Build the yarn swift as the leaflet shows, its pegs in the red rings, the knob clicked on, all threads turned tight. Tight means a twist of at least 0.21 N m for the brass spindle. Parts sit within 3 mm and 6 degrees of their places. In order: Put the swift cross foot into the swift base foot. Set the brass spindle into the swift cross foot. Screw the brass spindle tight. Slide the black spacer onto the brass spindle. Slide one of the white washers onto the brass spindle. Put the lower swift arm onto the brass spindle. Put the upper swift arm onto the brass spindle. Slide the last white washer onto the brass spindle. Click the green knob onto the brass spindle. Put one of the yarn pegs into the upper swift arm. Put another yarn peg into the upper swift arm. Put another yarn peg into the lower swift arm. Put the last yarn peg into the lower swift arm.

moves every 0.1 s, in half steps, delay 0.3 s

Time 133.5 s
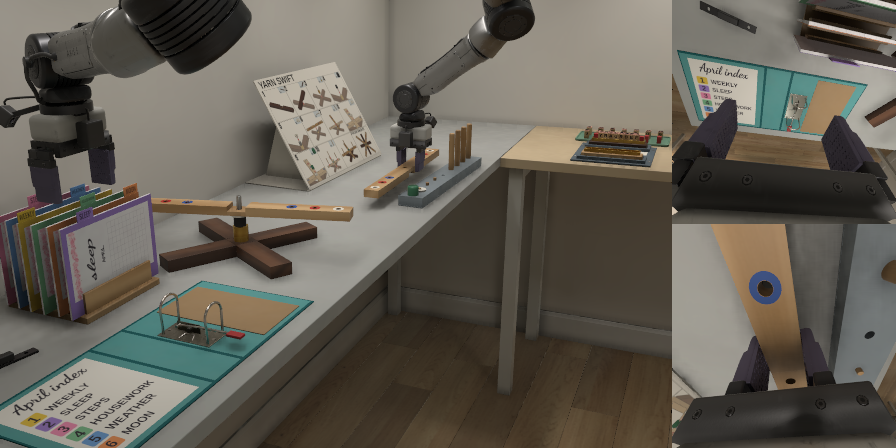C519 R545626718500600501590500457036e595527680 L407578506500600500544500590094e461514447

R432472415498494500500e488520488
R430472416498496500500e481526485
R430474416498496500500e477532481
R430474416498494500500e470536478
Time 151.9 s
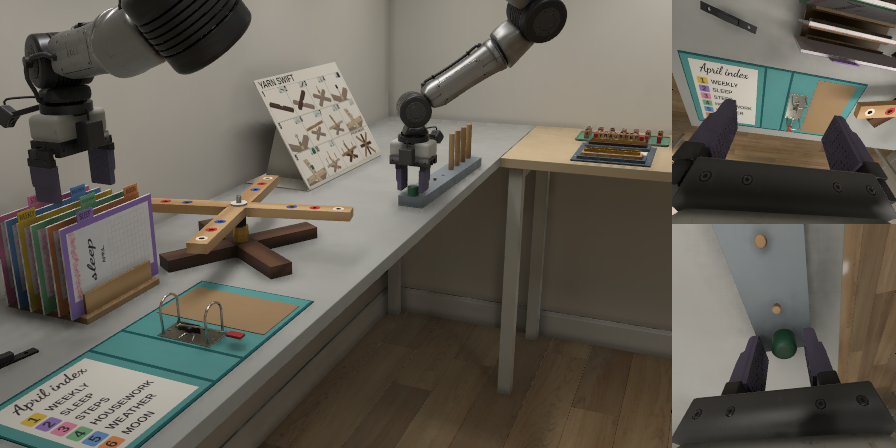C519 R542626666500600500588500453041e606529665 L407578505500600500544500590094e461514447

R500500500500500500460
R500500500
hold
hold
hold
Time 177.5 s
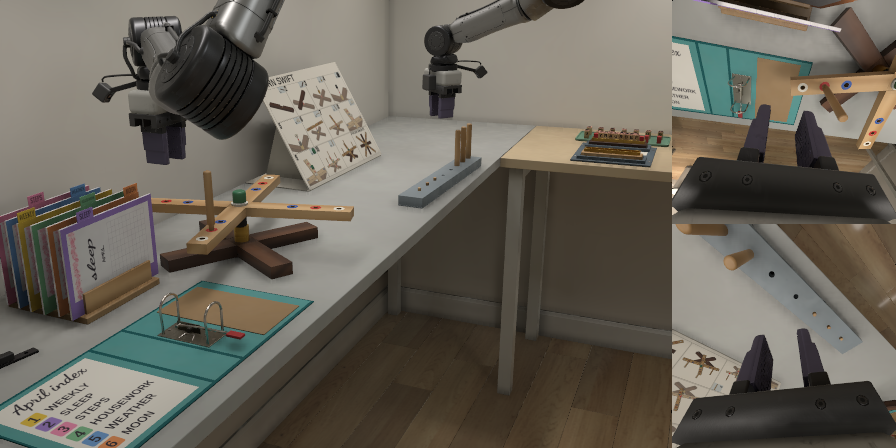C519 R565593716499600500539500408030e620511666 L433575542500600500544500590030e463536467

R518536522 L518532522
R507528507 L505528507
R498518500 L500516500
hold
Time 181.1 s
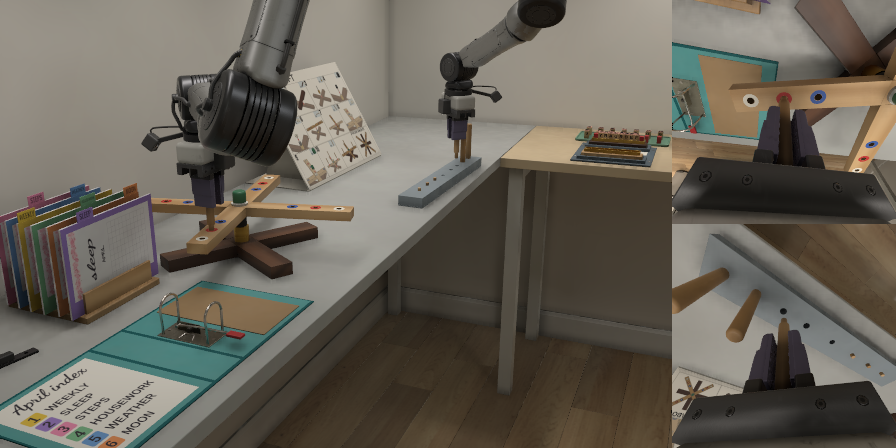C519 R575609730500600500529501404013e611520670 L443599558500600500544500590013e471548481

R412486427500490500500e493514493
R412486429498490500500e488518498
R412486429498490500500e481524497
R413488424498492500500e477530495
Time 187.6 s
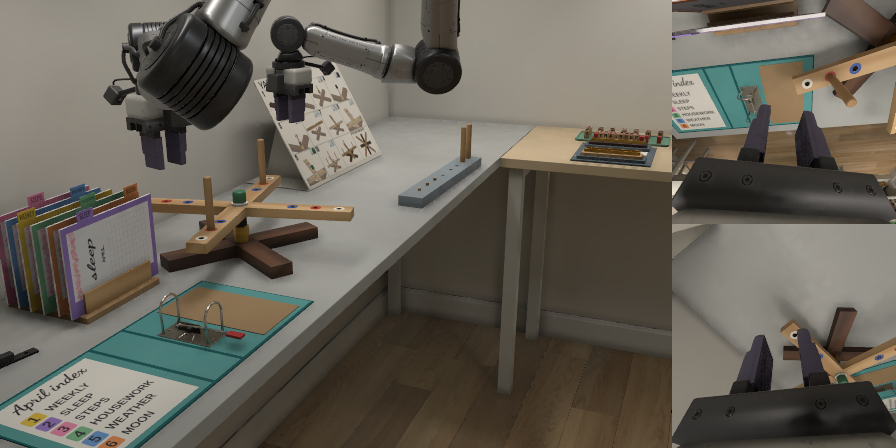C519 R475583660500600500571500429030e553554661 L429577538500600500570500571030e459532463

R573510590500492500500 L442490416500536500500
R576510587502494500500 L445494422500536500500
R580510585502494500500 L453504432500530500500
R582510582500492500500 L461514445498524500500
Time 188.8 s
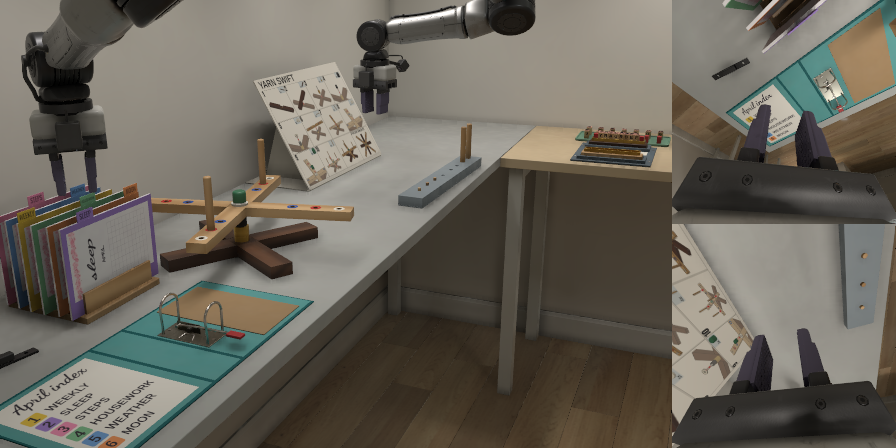C519 R525589712500600499581499441030e596525681 L406577506501600499595500530030e453502445

R602510555500492500500
R603510551500494500500
R605510548502494500500e529470491
R604510546502494500500
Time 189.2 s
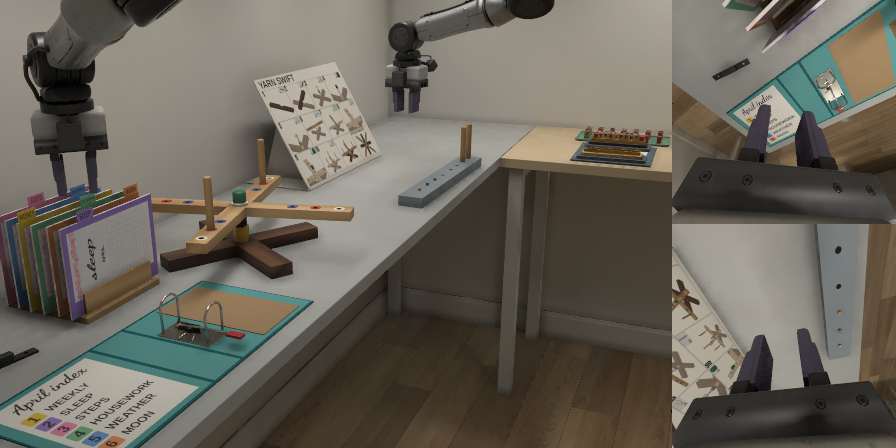C519 R545591725500600499584500446030e606517680 L407577506500600500595500530030e453502445

R602512543500494500500
R597518537500494500500
R580530530500494498500
R556538522
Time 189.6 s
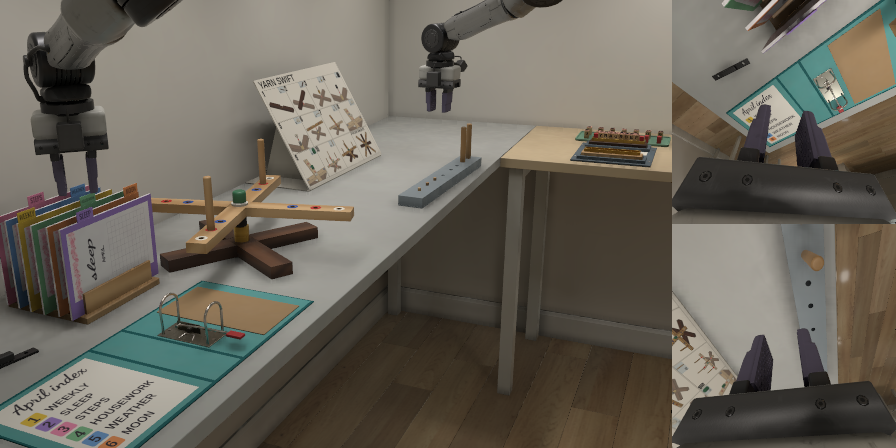C519 R567593735500600500586500449030e612511678 L407577506500600500595500530030e453502445

R526536512
R510530502
R500516500
hold
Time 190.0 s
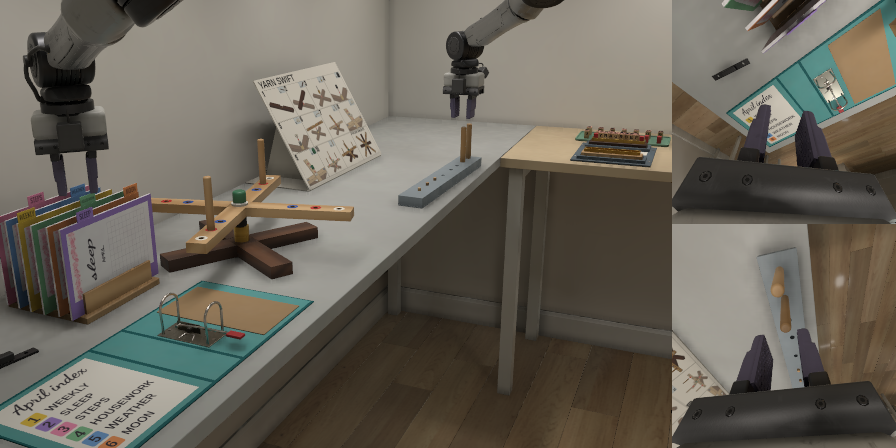C519 R582599741500600499588500452030e612511677 L407577506500600500595500530030e453502445

hold
R500500500
R500502500
R500508500
R500520500
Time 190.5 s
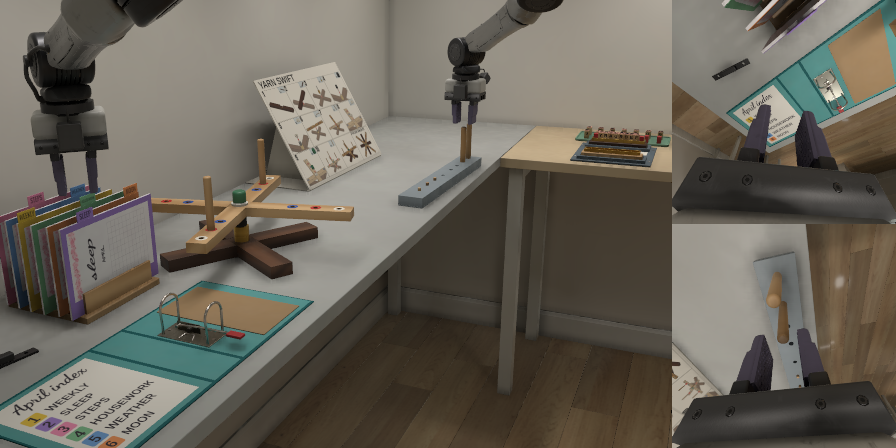C519 R583602741500600499588499452030e610513678 L407577506500600500595500530030e453502445

R500538500502498500500
R498552500
R498560500
R500558500
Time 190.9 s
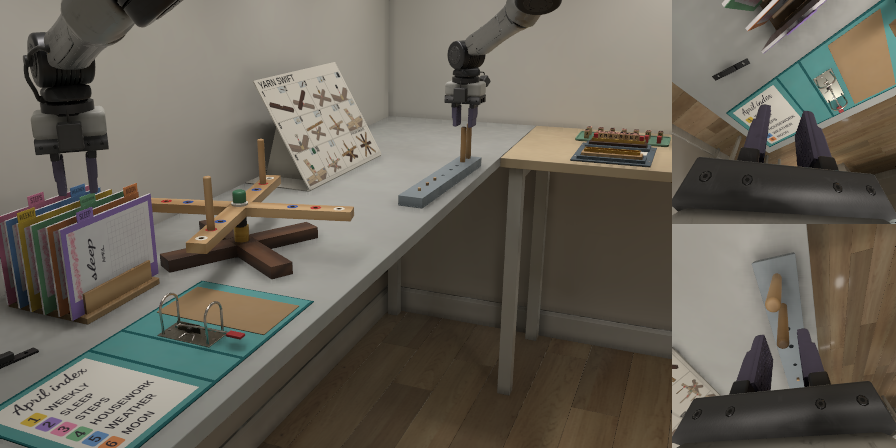C519 R583605741500600500588499452030e610515678 L407577506500600500595500530030e453502445

R500544500
R500528500
R500512500
hold
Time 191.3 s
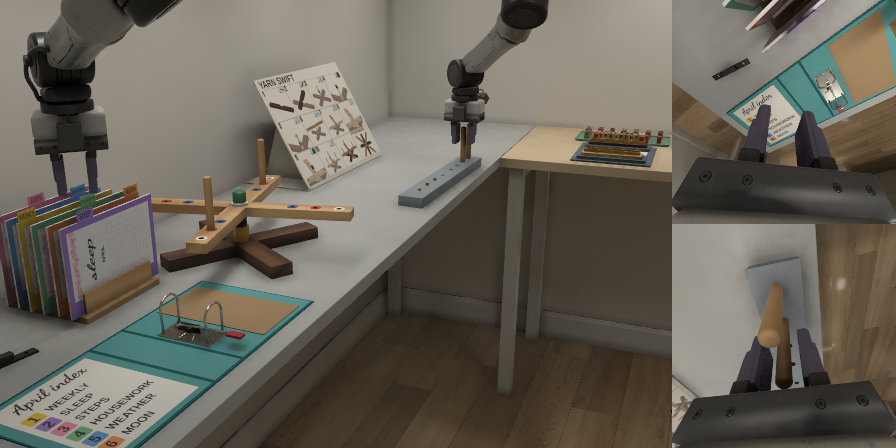C519 R583617741500600500588500453030e603522678 L407577506500600500595500530030e453502445

hold
R500500500500500502470
R500500500
hold
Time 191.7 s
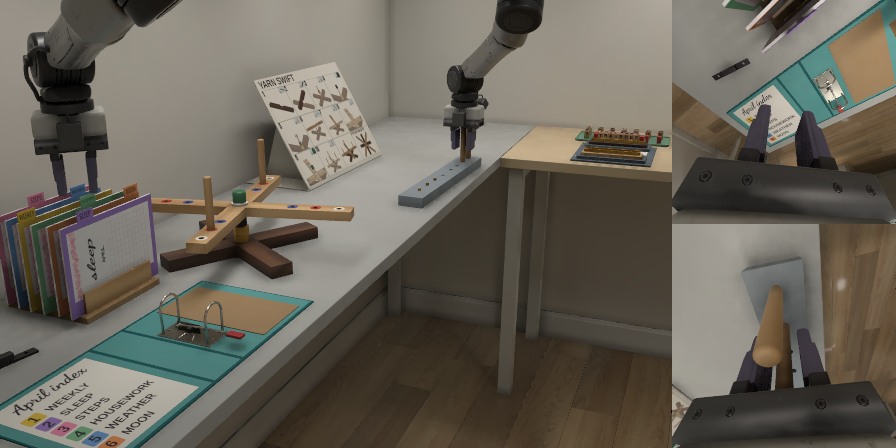C519 R582619741500600500588500453030e600525678 L407577506500600500595500530030e453502445

hold
hold
hold
hold
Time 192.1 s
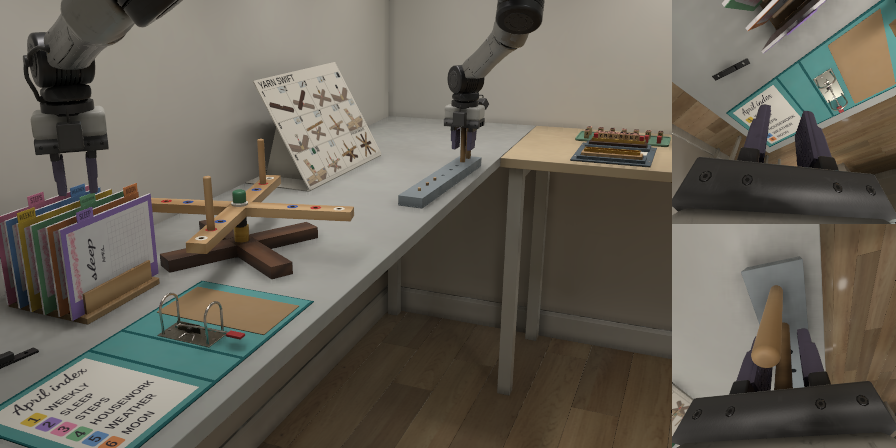C519 R582619741500600500588501453026e600525678 L407577506500600500595500530030e453502445

hold
R500498500
R500490500
R500478500
R500460500
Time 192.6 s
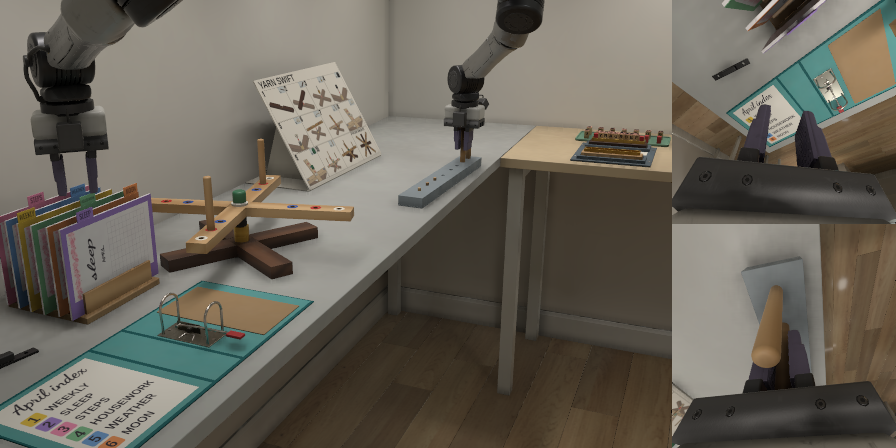C519 R582619741500600500588501453013e600525678 L407577506500600500595500530030e453502445

R496448499
R480448487500494500500
R458456474500490500500e528468500
R430468456498484500500
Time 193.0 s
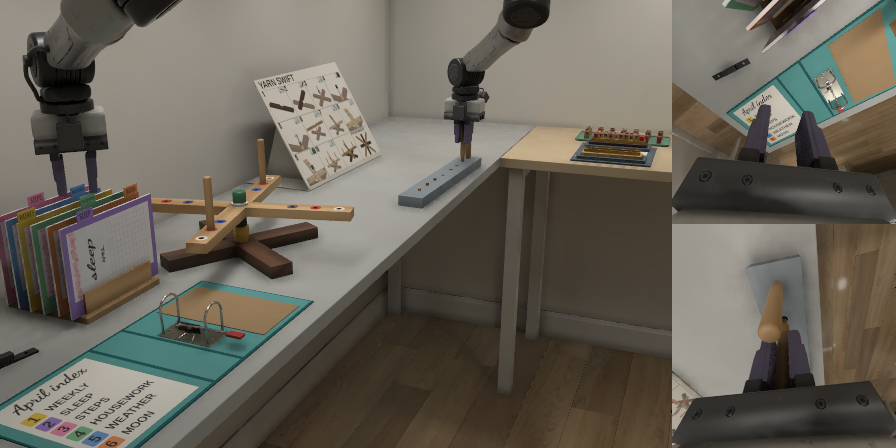C519 R582613741500600501588501453013e604522677 L407577506500600500595500530030e453502445

R413478447498478500500
R404486440500476500500
R403490438500476500500
R401490436498476500500
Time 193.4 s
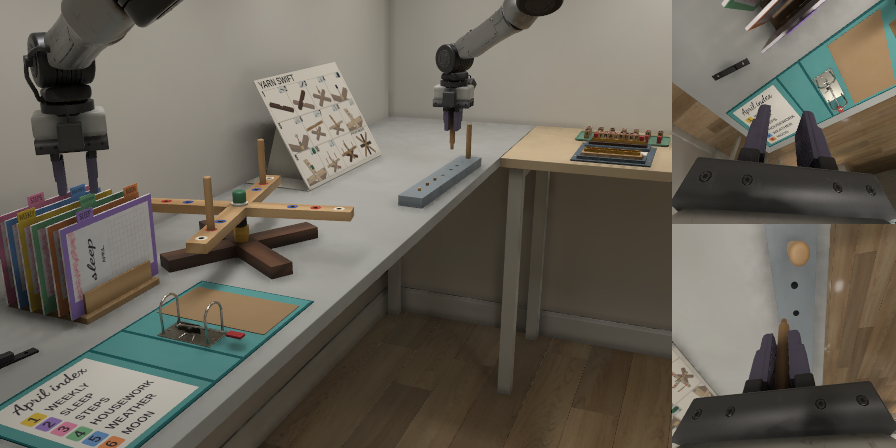C519 R572605735500600500592500461013e610515677 L407577506500600500595500530030e453502445

R401490437498476500500
R403490436500476500500
R403490434500474502500
R403490434500474502500
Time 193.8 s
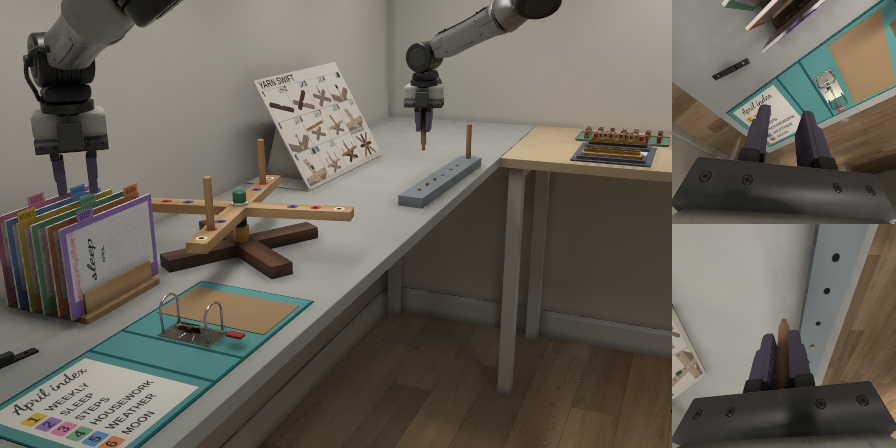C519 R551602722500600500598500478013e608517677 L407577506500600500595500530030e453502445

R405490434498476500500
R406490432498476500500
R406490430500476500500
R408492429500476500500
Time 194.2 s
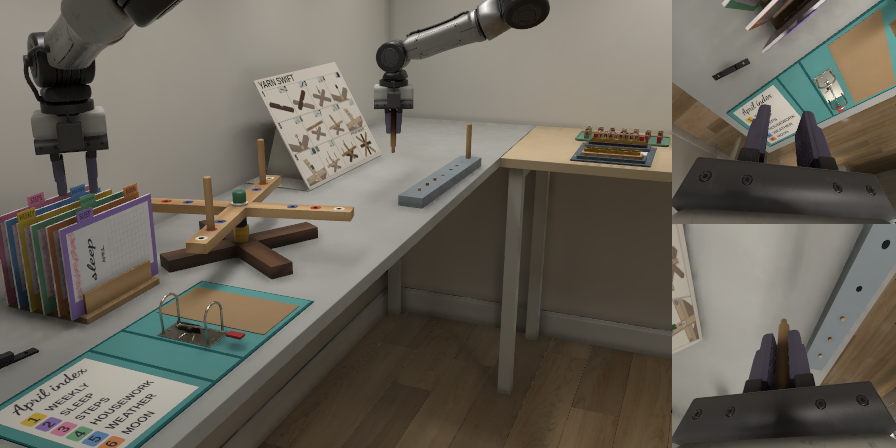C519 R531600708500600501600500496013e602522679 L407577506500600500595500530030e453502445

R406490430500474500500
R408490429498474500500
R410490427498476500500
R412490427500476500500
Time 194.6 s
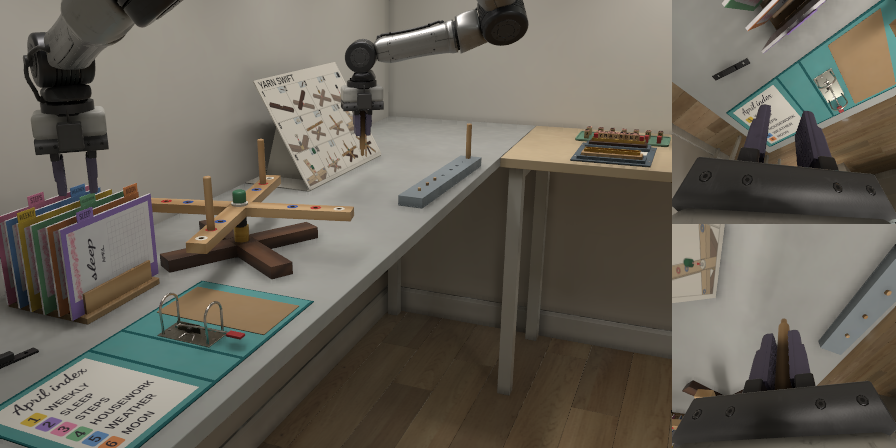C519 R511598693500600501599500513013e591530680 L407577506500600500595500530030e453502445

R409490425500476500500
R409490425500476500500
R411490425498476500500
R415490424498476500500
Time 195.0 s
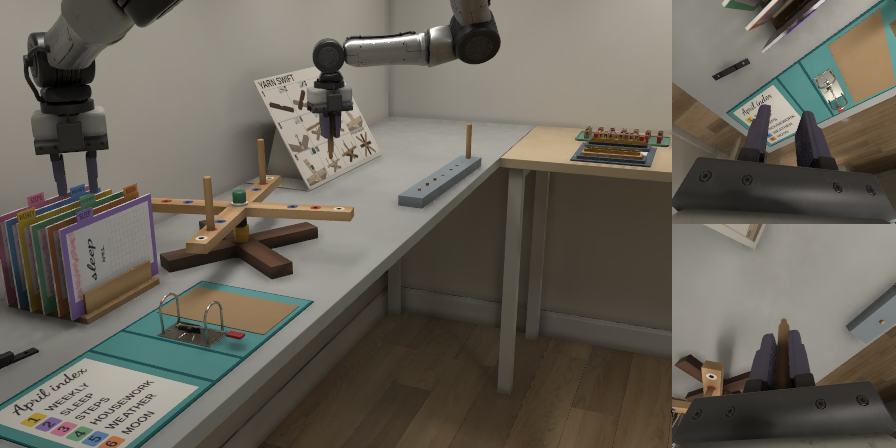C519 R493596678500600500595500531013e576540678 L407577506500600500595500530030e453502445

R415490424500476500500e409524478
R413490422500476502500
R413490422500474502500
R417490420500474500500
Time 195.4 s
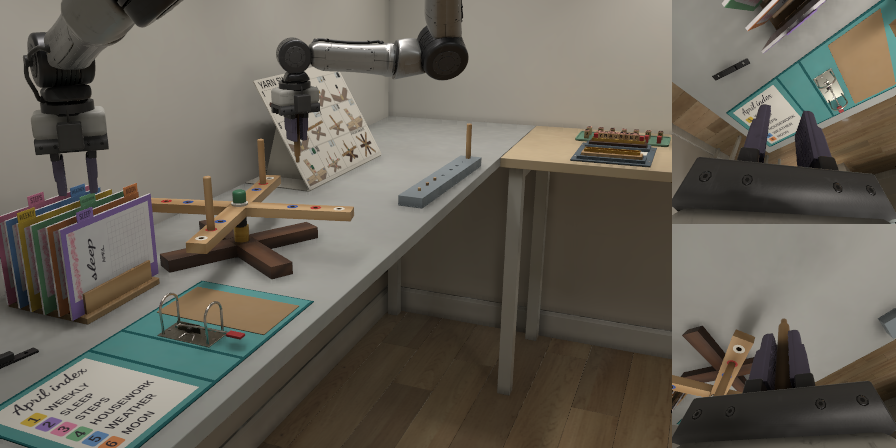C519 R474594662500600500588500548013e557548673 L407577506500600500595500530030e453502445

R417490420500476500500
R416490418498476500500
R418490416498476500500
R418490418500476500500
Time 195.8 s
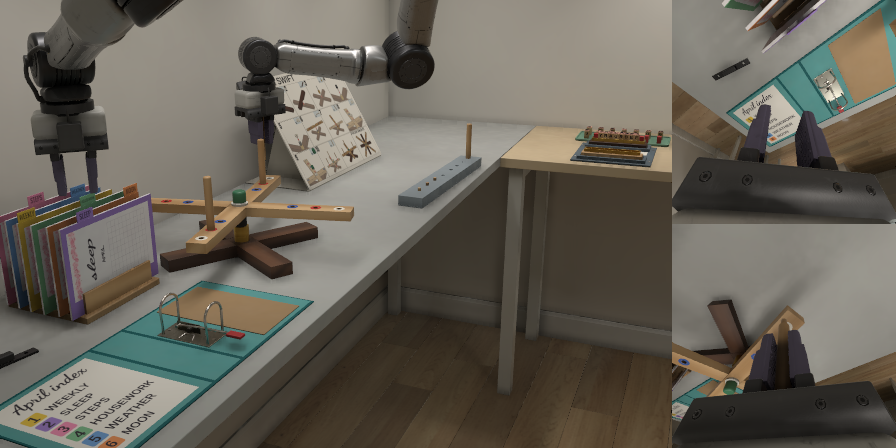C519 R456592646500600501578500563013e538552666 L407577506500600500595500530030e453502445

R420490417500476500500
R420490417500476500500
R422490415500476500500
R422494417500476502500e415468447
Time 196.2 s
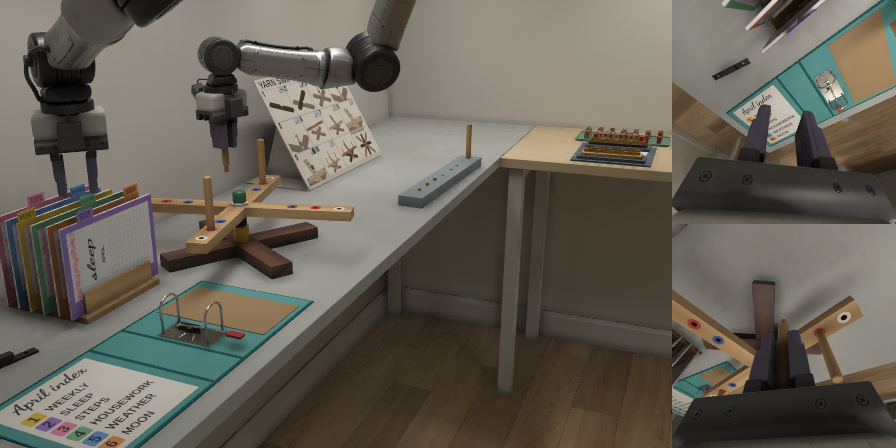C519 R439590628500600500565500576013e518551656 L407577506500600500595500530030e453502445

R429500422500478502500
R444512438500482500500
R460524454498486500500
R478530477
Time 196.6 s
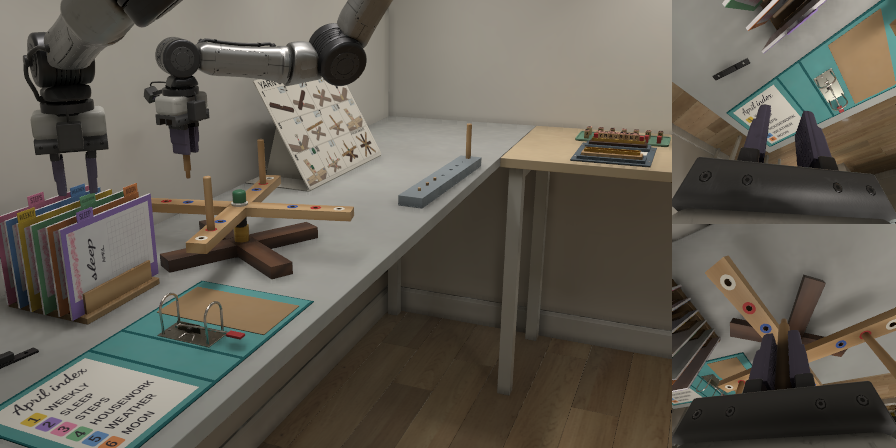C519 R422589611500600501551499586013e499546644 L407577506500600500595500530030e453502445

R493526491
R500516500
hold
hold
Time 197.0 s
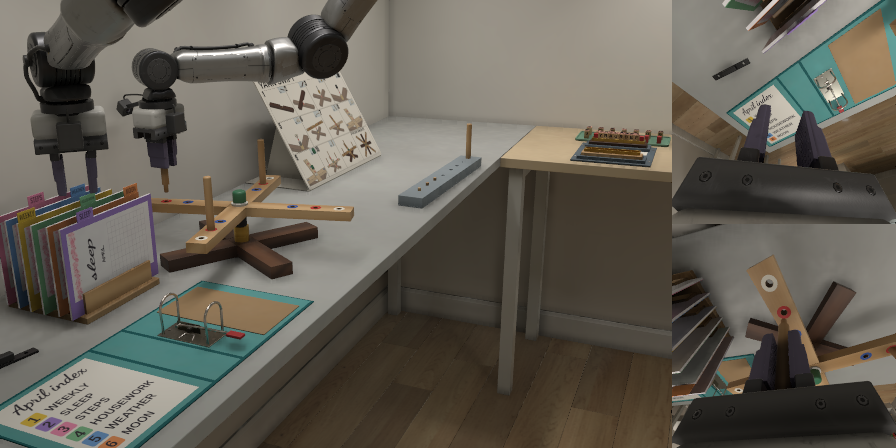C519 R415594603500600500544500590013e490541635 L407577506500600500595500530030e453502445

hold
R498506502
R496514503
R498516502
R500518500
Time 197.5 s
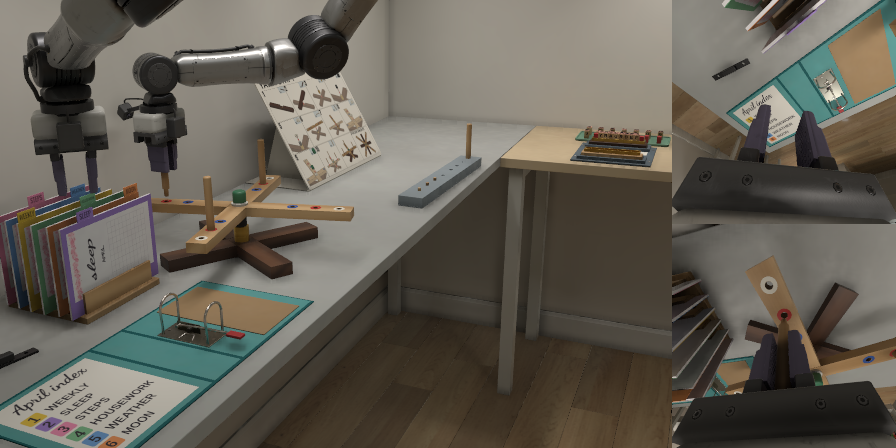C519 R415595603500600500544500590013e490541635 L407577506500600500595500530030e453502445

R500522500
R500526500
R500526500
R500520502
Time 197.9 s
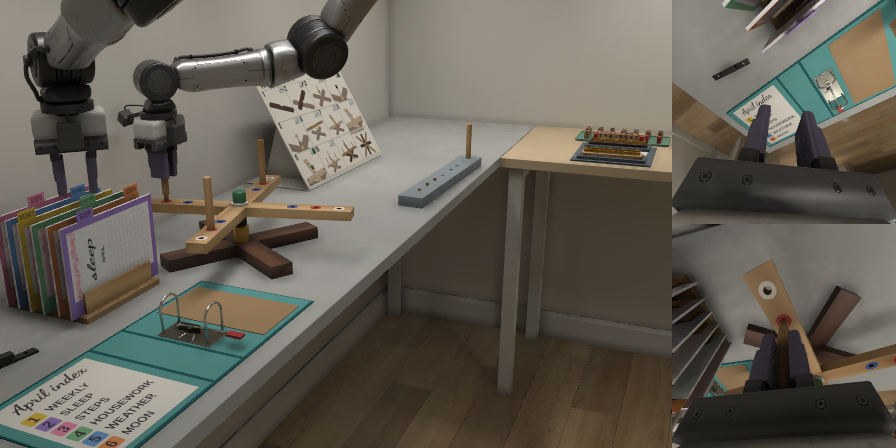C519 R415599603500600500544500590013e490541634 L407577506500600500595500530030e453502445

R500504502
R500490502
R500478500
R500478500
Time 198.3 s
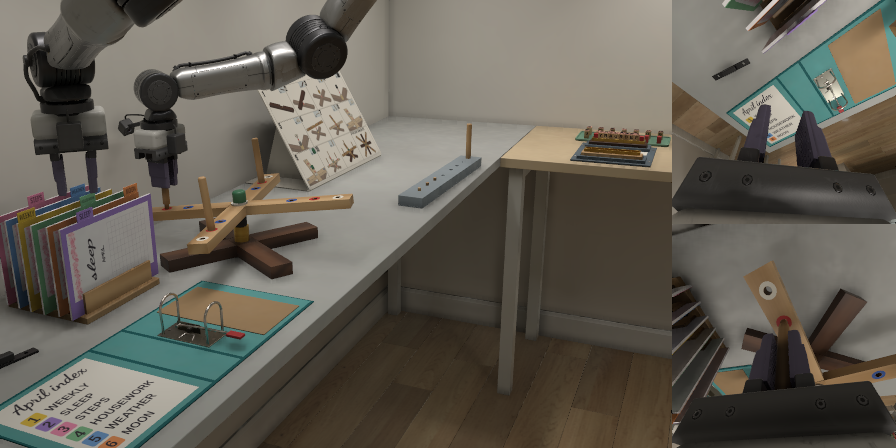C519 R415603603500600500544500590013e489541632 L407577506500600500595500530030e453502445

R500486500
hold
hold
hold
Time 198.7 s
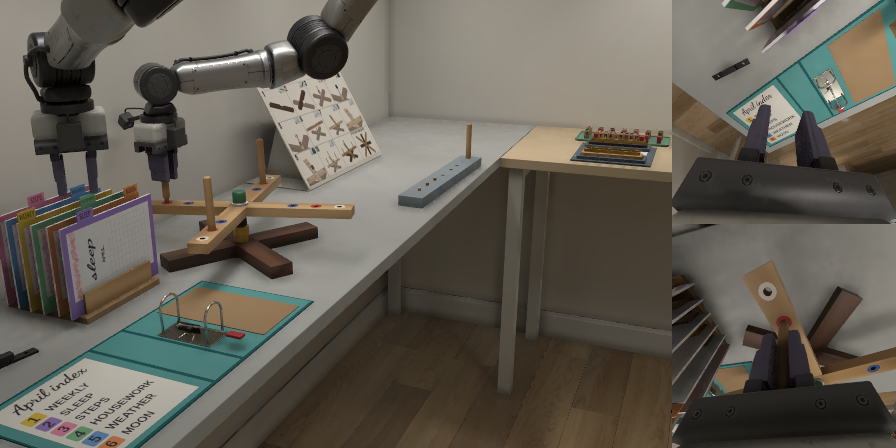C519 R415599603500600500544500590013e490541633 L407577506500600500595500530030e453502445

R500500500500500500517
hold
hold
hold
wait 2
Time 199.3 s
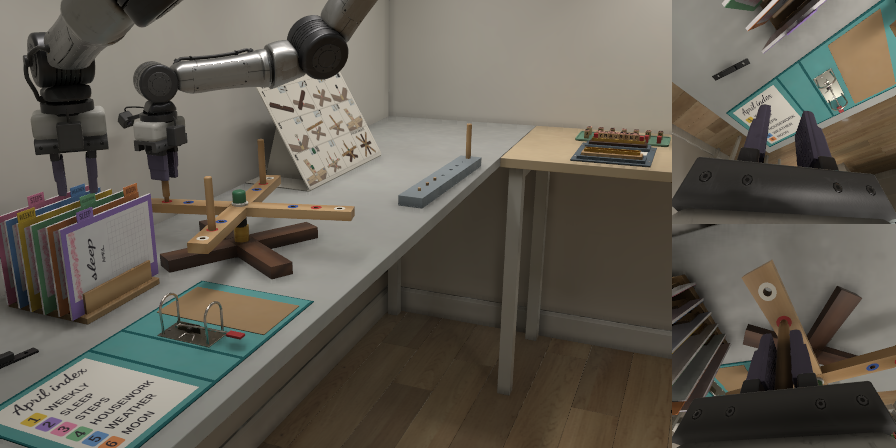C519 R415599603500600500544500590021e490541633 L407577506500600500595500530030e453502445

R500494500
R500484500
R500466500
R498444500
R500432500
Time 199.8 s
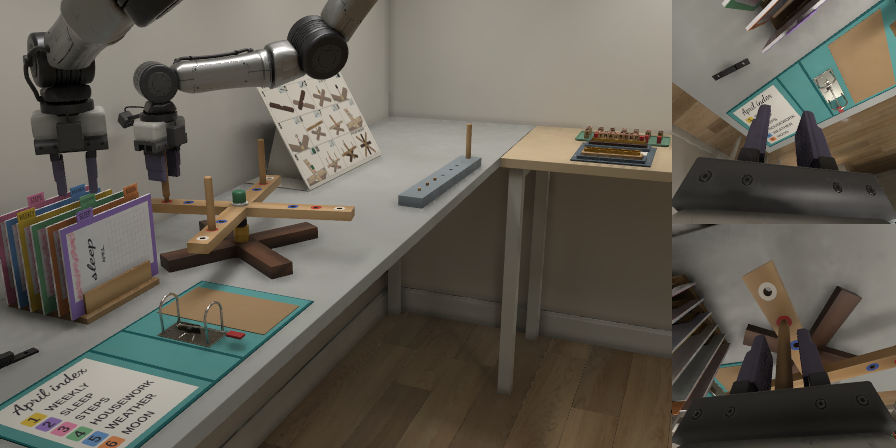C519 R415599603500600500544500590030e490541634 L407577506500600500595500530030e453502445

R500432502e493492519
R514444510500496500500
R531458528502492500500
R555478544500486498500
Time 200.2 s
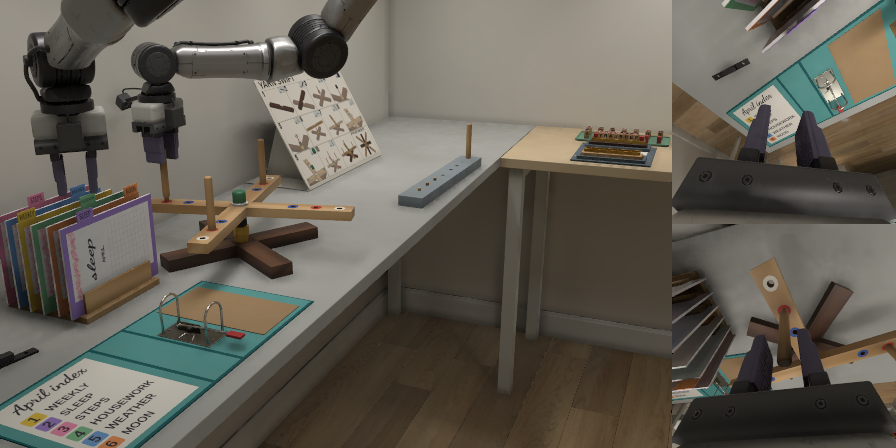C519 R415588603500600500544500590030e490541636 L407577506500600500595500530030e453502445

R572492562500482498500
R582500572500478500500
R587506576500478500500
R589510575500478498500
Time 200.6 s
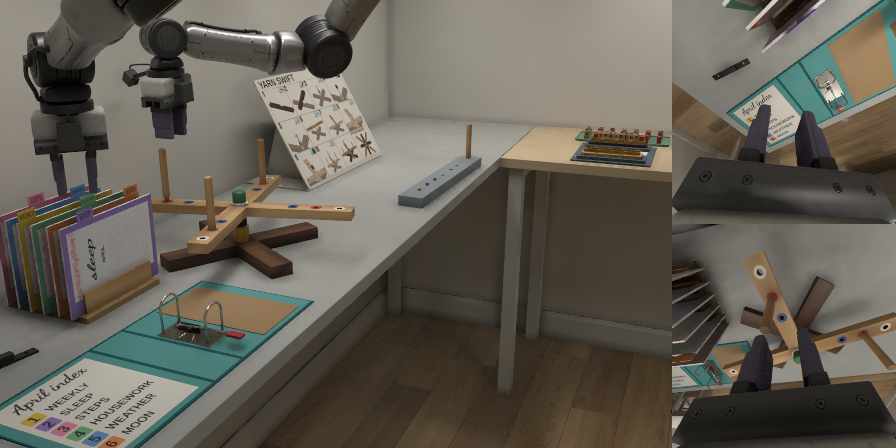C519 R421579608500600500539500592030e494542644 L407577506500600500595500530030e453502445

R589510575500478498500
R587510576500478500500
R587510576500478500500e585486580
R587510576500478498500
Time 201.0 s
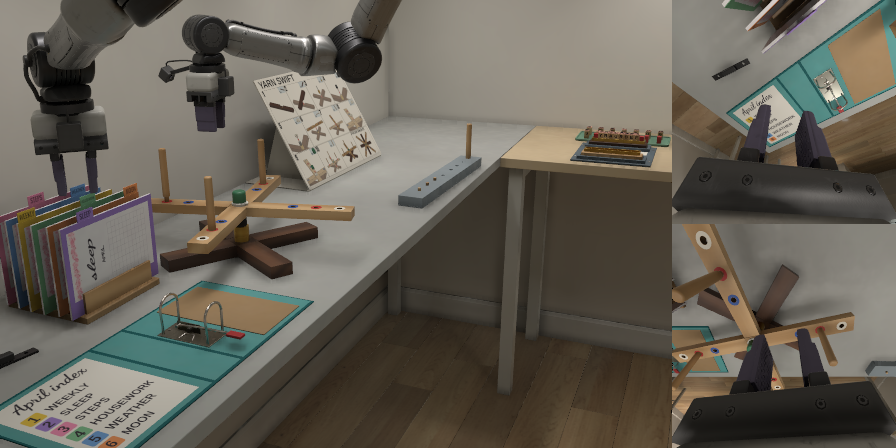C519 R438579623500600500524500597030e510547660 L407577506500600500595500530030e453502445

R587508576500478498500
R586508574500478500500
R586508574500478500500
R587508576500478500500
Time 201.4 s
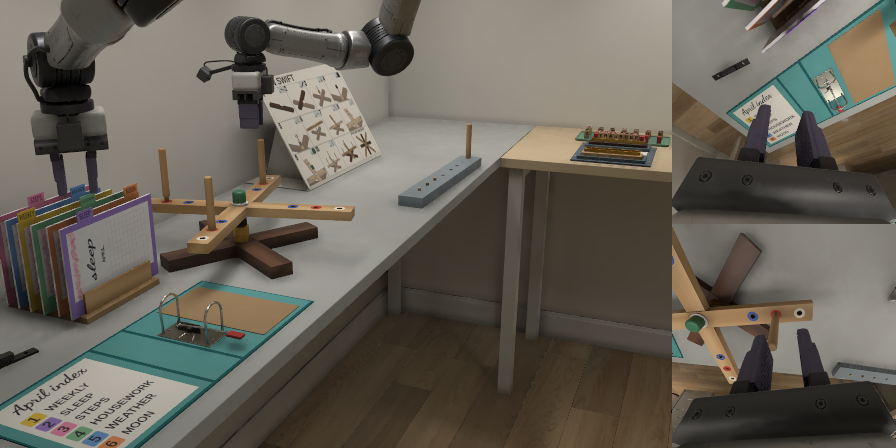C519 R457581639500600500508500600030e529545676 L407577506500600500595500530030e453502445

R587510576500478500500
R587510576500478500500
R586508574500478498500
R587508576502478498500
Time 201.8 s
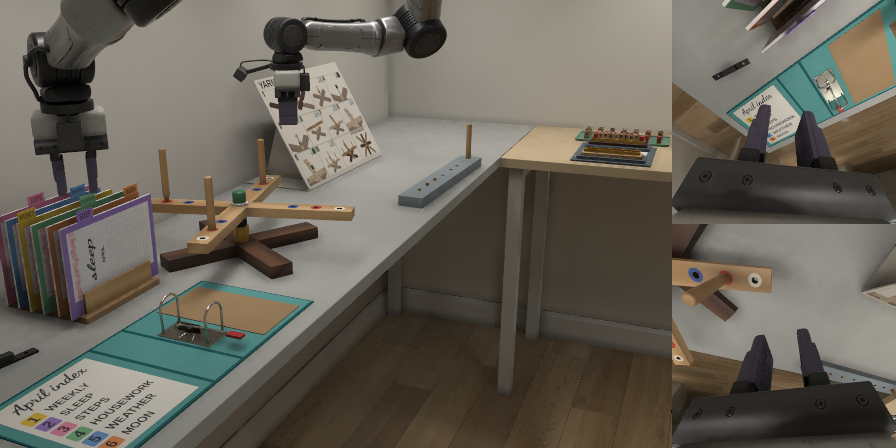C519 R475583655500600500492500600030e549536690 L407577506500600500595500530030e453502445

R587508576502478500500
R587508576500478500500 L501500506500502500500
R587508576500478500500 L500500516500506500500
R587508576500478500500 L502498536500512500500
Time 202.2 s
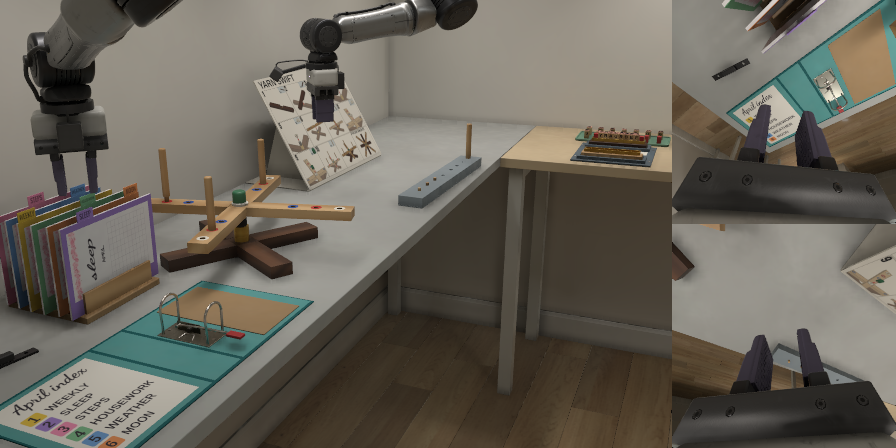C519 R493585670500600500476500597030e567521701 L407577506500600500595500530030e453502445

R589508575500478500500 L505498558500520500500
R589508575500478500500 L507498582500528500500
R587508576500478500500 L508496600500534500500
R587508576500478500500 L509496612500538500500
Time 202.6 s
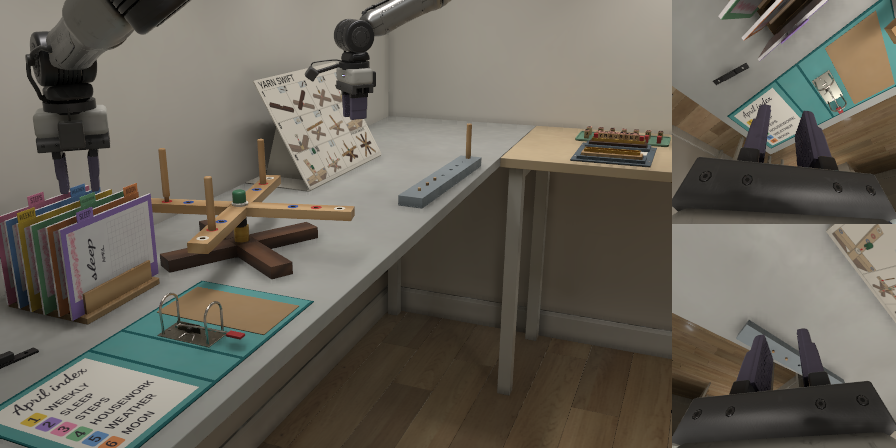C519 R511587686500600500461500592030e579501708 L407577509500600500597500526030e452504447

R587508576500478500500 L510496616500538500500
R587508576500478500500 L510496616500538500500
R586508574500478500500 L508496614500540500500
R588508573500478498500 L508496614500540500500
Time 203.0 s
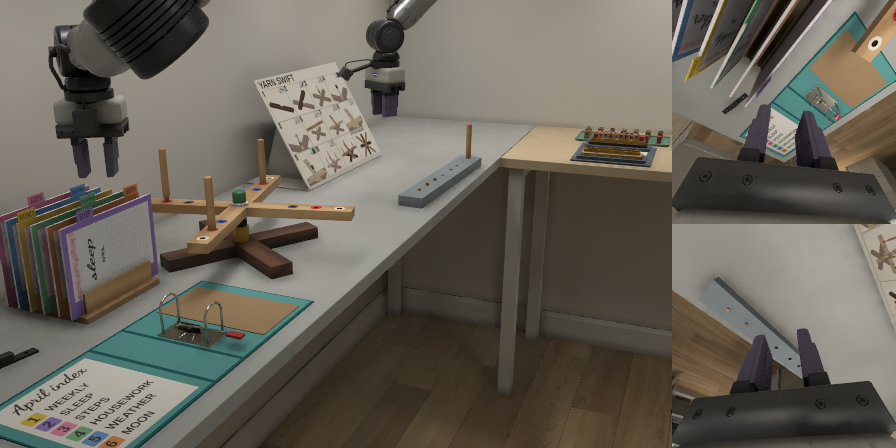C519 R530588702500600500446500584030e584482711 L409577529500600500600500503030e448518458

R587506576500478500500 L510496616502538500500
R586508574500478500500 L510496614502538500500
R584508572500478500500 L509496610500538500500
R582508568500478500500 L509494608500536500500
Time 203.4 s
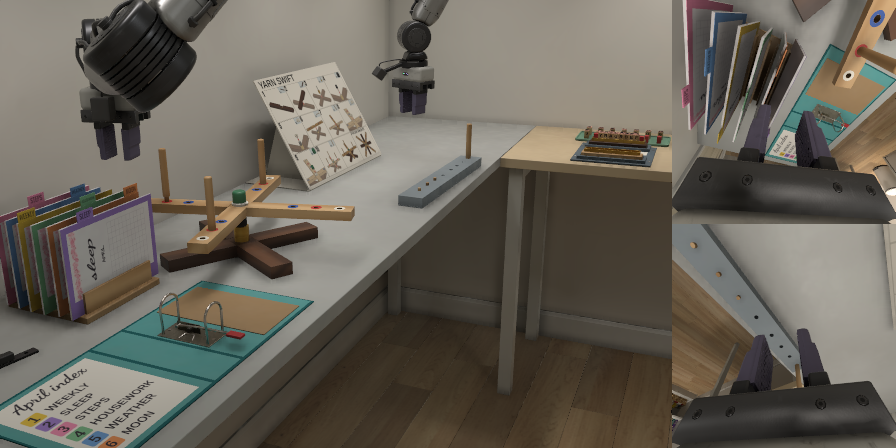C519 R548590718500600500433500575030e585471713 L410576553500600500597500474030e440529477

R577506567502480500500 L508496604500536500500
R575508565500480500500 L509498600500534500500
R575514565500480500500 L509504598500534500500
R575520563500480500500 L509512594502532500500
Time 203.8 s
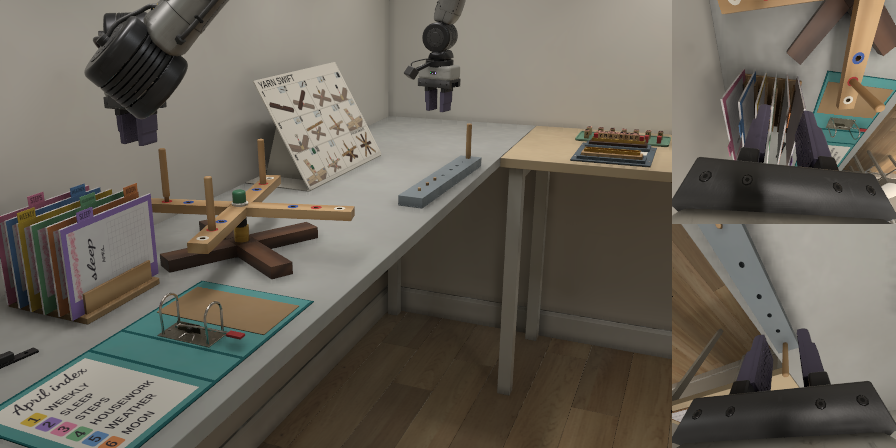C519 R566592733500600500423500563030e585468713 L412575576500600500586500449030e434534498

R560530549500484500500 L505522572502524500500
R542536534500488500500 L503530544500514500500
R523536515 L501532520500506500500
R507528505 L501526506
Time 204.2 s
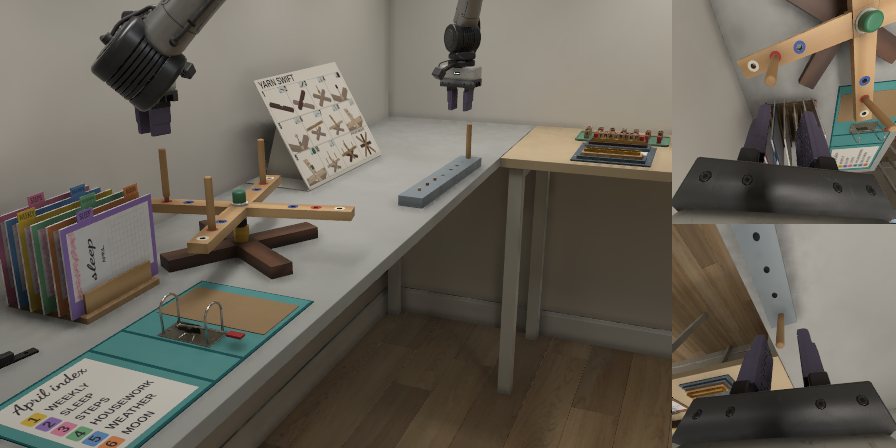C519 R582594747500600500415500552030e586475712 L414576597500600500571500429030e430535517

R500514500 L500514500
L500506498
hold
hold
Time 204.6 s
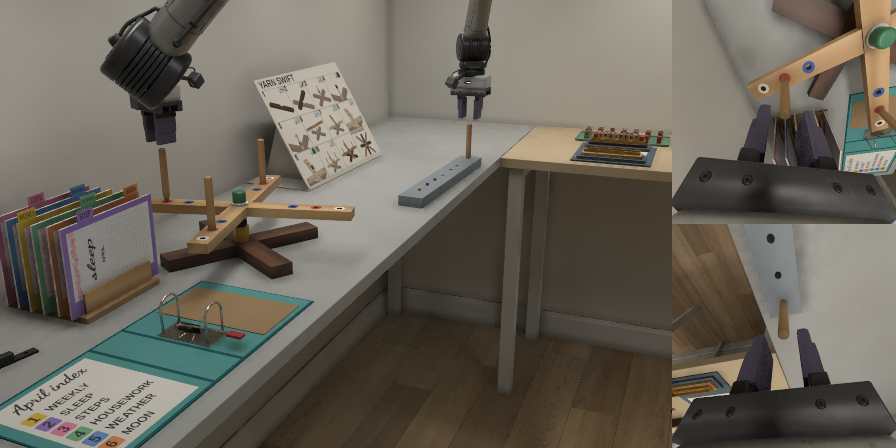C519 R588601752500600500412500548030e587485710 L415582603501600500566500425030e431535523

R500510500500498500500 L500508500
R500520500 L500518500
R498540498 L502538498
R500554500 L502552498
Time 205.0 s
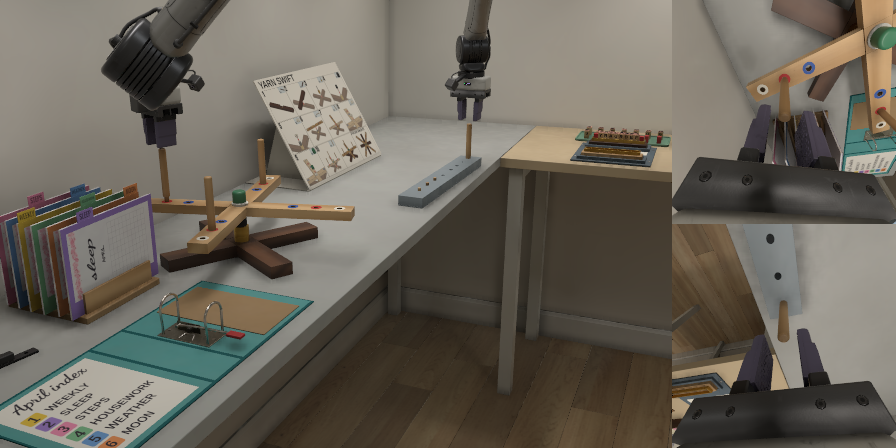C519 R588602751500600500412500548030e587485709 L415582603501600500566500425030e431536523

R500562498 L502558500500500502500
R500558498 L500554500
R498544500 L500540500
R500528500 L500526500
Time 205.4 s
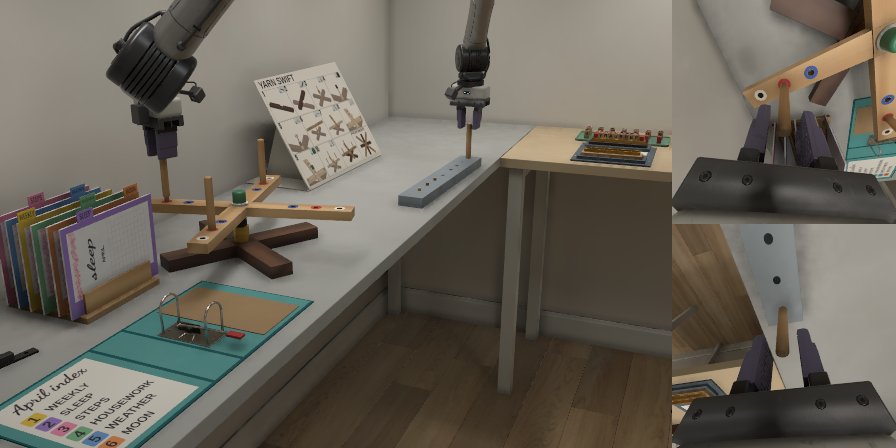C519 R588609752500600500412500547030e587494707 L415590603501600500566500425030e433537524

R500512502 L500512500
hold
R500500500 L500500500
R502500500500500500470 L500500500500500500470
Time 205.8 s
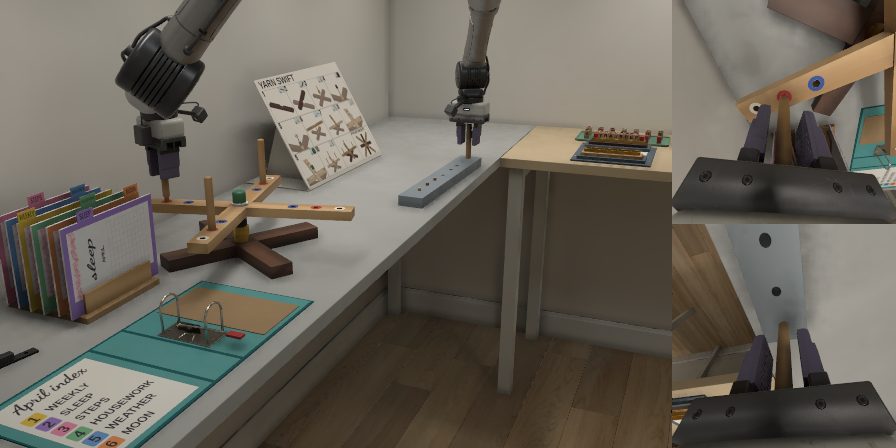C519 R588619751500600500412500547030e584506703 L415598603500600500566500425030e435539525

R502500500
hold
hold
hold
